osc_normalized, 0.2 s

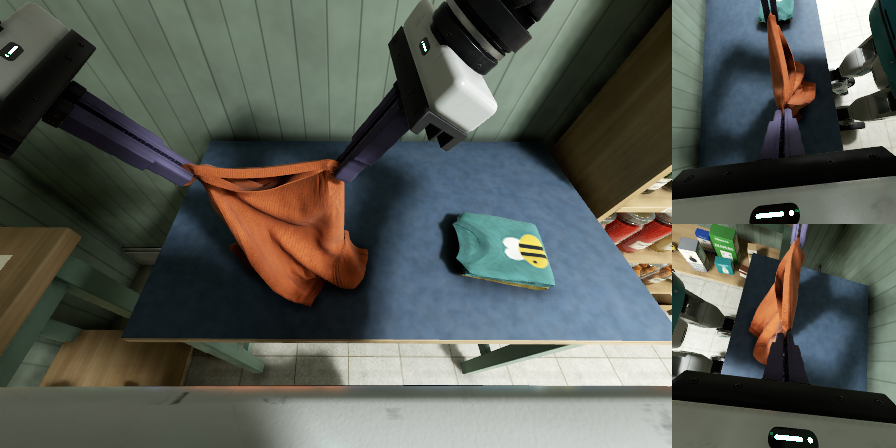R 394 -13 253, 7 53 -85, 99 3 10, 3. L 389 197 253, 10 -52 -85, -99 -3 -10, 3. Base. Head 0 54. Camera 143 0 481, 58 0 -81, 0 -100 0

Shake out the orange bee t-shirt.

[0.038, 0.072, -0.021, -0.008, 0.009, 0.000, 0.98, 0.024, 0.069, -0.020, 0.010, 0.013, 0.010, 1.00, 0.000, 0.000, 0.000, 0.000, 0.000]
